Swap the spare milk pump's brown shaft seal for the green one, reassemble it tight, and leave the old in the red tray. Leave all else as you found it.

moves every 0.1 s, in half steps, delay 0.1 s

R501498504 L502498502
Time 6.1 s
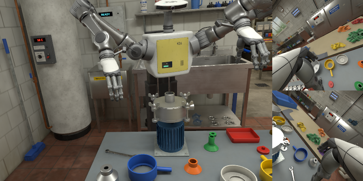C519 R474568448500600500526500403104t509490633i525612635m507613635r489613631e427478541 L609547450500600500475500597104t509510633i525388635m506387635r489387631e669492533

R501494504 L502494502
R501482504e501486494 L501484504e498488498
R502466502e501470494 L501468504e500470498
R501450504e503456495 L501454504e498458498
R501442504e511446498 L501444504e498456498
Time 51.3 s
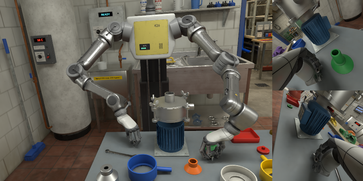C519 R485646474500600499564499423025t515531633i525573635m507573635r489544570e404567545 L574646436500600500600500491025t516468633i525427635m506427635r489457571e612560508

R500480502i501504501m500502500 L502480504t499506501
R500458502e488470483 L500460504t500500501
R500432502t500501500i500500499m500500499 L500436504t500498500i500501500
R502412502t500502500i499498499m500499500 L499418506m500501500
R506398497 L499404506
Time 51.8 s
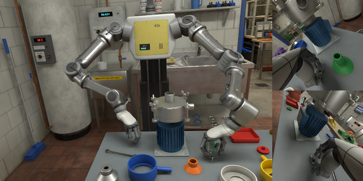C519 R485639474500600499564500423036t514524634i526577636m507576635r489544571e401562544 L575639436501600500600499491035t514476635i526424636m506424635r489457572e619556509

R508388495 L497394506t500499500
R511386493502502500500 L493390513500494502500e549452503
R515384489 L488392521502490500500
R523384484500502500500e502428456 L483394534502484500500
R526388479500502500500 L476398542500480502500
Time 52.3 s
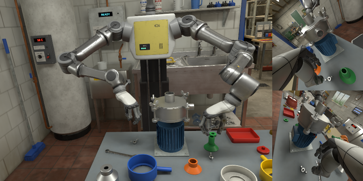C519 R487611472500600500563500423033t514526635i525575635m507575635r489544571e396547537 L574613438501600500600499495033t515474634i526425636m506425635r489457572e634545512

R534392473500504500500 L471406549500476502500
R541396468 L469416553500474502500
R547406461500504500500 L465426558502472502500
R548420459500506500500 L464432560502470502500
R548438457500506500500 L462438562502470502500
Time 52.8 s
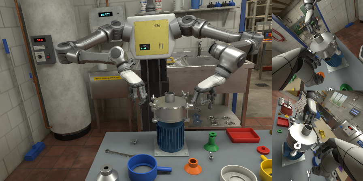C519 R497584464500600500561500421033t514526635i525575635m507575635r489544571e402531525 L566590450501600499599499516032t515474634i526425636m506425635r489457572e647535519

R548458457500506500500 L462446564500468500500
R548476459e556486458 L462454564500468500500
R547496461498504500500e555498465 L464466562500470502500
R539514466498504500500 L467480555502474502500
R526530477 L471496549502476500500
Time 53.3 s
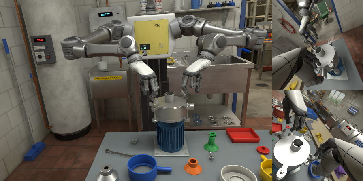C519 R509575453499600500557501418033t514526635i525575635m507575635r489544571e415526514 L557577465501600499590500543032t515474634i526425636m506425635r489457572e653531524

R513536489498502498500 L476510539500480500500
R504536498 L481524528500488500500
R500528502 L488530517500494500500
R496518502 L495530509
R498510502 L498524504
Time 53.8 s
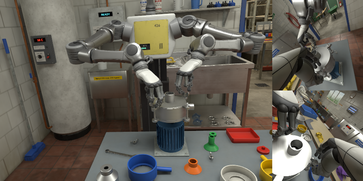C519 R513583449500600500556500417033t514526635i525575635m507575635r489544571e420532513 L552580474501600500583500555032t515474634i526425636m506425635r489457572e652537526

L500518502
L500510502
hold
hold
Rt500503500i500499500m500498500 Lt500498500i500503500m500502500
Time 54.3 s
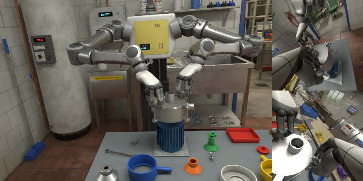C519 R513584449500600499556500417033t514526635i525575635m507575635r489544571e420533513 L552584474500600500583500556032t515474634i526425636m506425635r489457572e652540527

Rt501506500i500495500m500495500 Lt501495500i500507500m500505500
Rt501506500m500495500 Lm500505500
Rt501505500i500495500m500494500 Lt501495500i500507500m500505500
Rt501505500i500495500m500494500 Lt501496500i500507499m500505500
Rt501505500i500495500m500494500 Lt501496500i499502499m500505500
Rt501505500i500495500m500494500 Lt501496500m500505500
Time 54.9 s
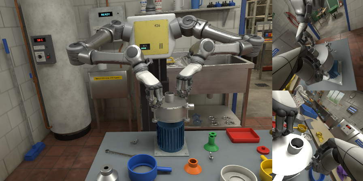C519 R513585449500600499556500417018t516533635i525569635m507567636r489544571e420533513 L552584474500600500583500556019t516467634i526432636m506432636r489457572e652540527

Rt500500499i500495500m500494500 Lt500498500m500505500
Ri500495500m500499499 Lt500501500m500505500
R498500502i500494500 Lt500496499i500503500m500502499r500500499
Rt501505499i500499499m500496498 Lt501488497i500505499m500504497r500500497
Rt501512497i499497498m499493498r500500498 Lt502483495i499507498m500507496
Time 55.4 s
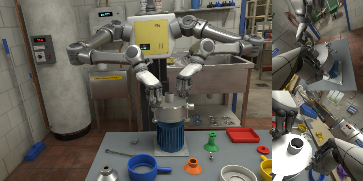C519 R513585449500600499556500417014t516533634i526562636m507564635r489544571e420533513 L552584474500600500583500556014t516466634i525433635m506437636r489457571e652540527

R498496504t501512497r500500497 Lt501489496i499504498m500505497r500500497
R498490502t501513497i499495498m499493498r500500497 L496490502t500490497i499505499m500506498r500500497
R498482502t501512497i499494498m500493497r500500497 L498480502t500490497r500500497
R493470509t501512497r500500497 L505464506500498500500t500489497i499505499m500507498r500500497
R488462517500498500500t501512497r500500497 L515454513t500488497i499505498m500507497r500499497
